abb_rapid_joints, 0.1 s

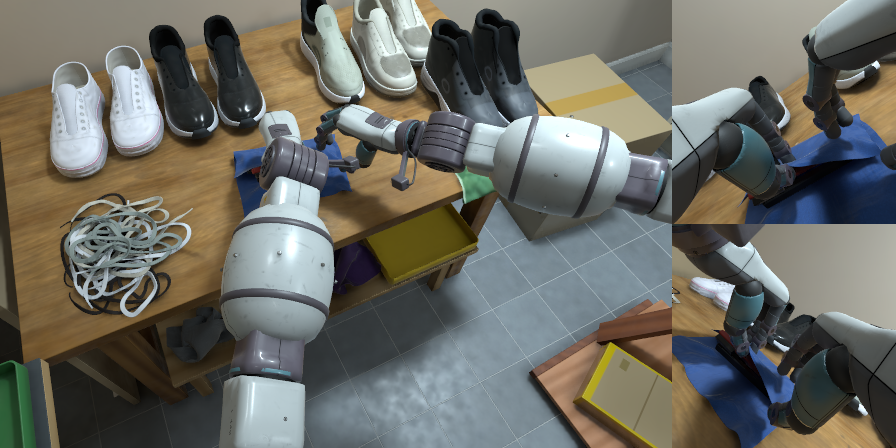R joints 61 31 -62 78 20 -21 42, 874 -61 814, 39 27 -88, 82 33 46, 40, tips 21 28 153, 30 88 155, 6 88 154. L joints 53 11 -36 72 0 -45 34, 915 37 810, 35 -4 -94, -93 10 -35, 0, tips 21 -46 152, 29 -62 154, 7 -62 153. Torso joints 520. Base. Camera 310 221 1495, 50 -25 -83, -43 -90 1
T_ROB_R: MoveAbsJ [61.1,31.2,-62.5,77.7,20.1,-20.8,42.1], vmax, fine, tool0;
T_ROB_R: g_MoveTo 40.0;
T_ROB_R: Set_thumb [21.3,27.7,153.2];
T_ROB_R: Set_index [29.9,88.4,154.5];
T_ROB_R: Set_middle [6.1,87.9,154.5];
T_ROB_L: MoveAbsJ [52.7,11.1,-36.5,71.6,-0.3,-44.6,34.3], vmax, fine, tool0;
T_ROB_L: g_MoveTo 0.0;
T_ROB_L: Set_thumb [21.2,-45.6,152.2];
T_ROB_L: Set_index [29.2,-61.7,153.7];
T_ROB_L: Set_middle [6.5,-62.2,152.7];
Set_torso [520.4];
Set_base [0.0,0.0,0.0];

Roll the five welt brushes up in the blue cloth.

T_ROB_R: g_MoveTo 40.1;
T_ROB_R: Set_thumb [21.4,27.3,153.3];
T_ROB_R: Set_index [29.8,88.5,154.5];
T_ROB_R: Set_middle [6.1,87.8,154.5];
T_ROB_L: MoveAbsJ [53.2,12.0,-37.0,71.7,3.3,-43.7,32.4], vmax, fine, tool0;
T_ROB_L: Set_thumb [22.6,-57.0,148.6];
T_ROB_L: Set_index [28.9,-54.8,150.8];
T_ROB_L: Set_middle [6.1,-60.4,152.0];
